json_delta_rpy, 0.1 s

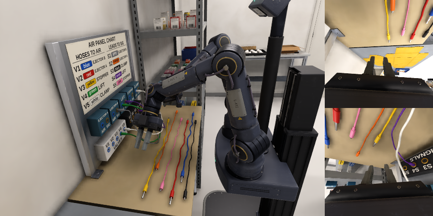R 461 -172 974, 40 -52 -75, 79 61 0, 30. L 467 298 1002, 17 66 -74, -97 24 0, 23. Base. Camera 212 873 1441, 24 -88 -42, -97 -23 -7

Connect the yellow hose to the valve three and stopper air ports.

{"right": {"position": {"x": -0.4, "y": 4.6, "z": -6.3}, "rotation": {"roll": 0.2, "pitch": 0.1, "yaw": -2.5}}, "left": {"position": {"x": -5.1, "y": 12.6, "z": -12.2}, "rotation": {"roll": 0.6, "pitch": 0.0, "yaw": 3.7}}}
